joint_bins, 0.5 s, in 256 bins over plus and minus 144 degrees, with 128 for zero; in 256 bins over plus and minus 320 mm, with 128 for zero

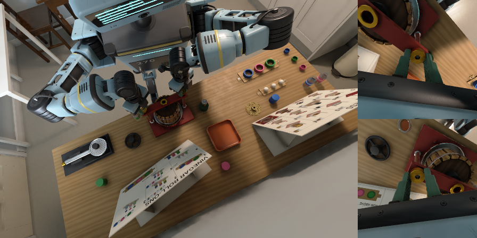R joints 124 32 -80 125 -78 97 -138, 369 -96 187, 0 0 -100, -79 61 0, 27. L joints 148 32 -102 134 112 -76 139, 319 99 186, 0 0 -100, -67 74 0, 27. Torso joints 398. Base. Camera 706 65 851, -36 -1 -93, 19 98 -9

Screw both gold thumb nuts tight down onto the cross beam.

131 128 125 128 129 125 184 0 121 129 135 128 125 122 74 0 128 128 128 128
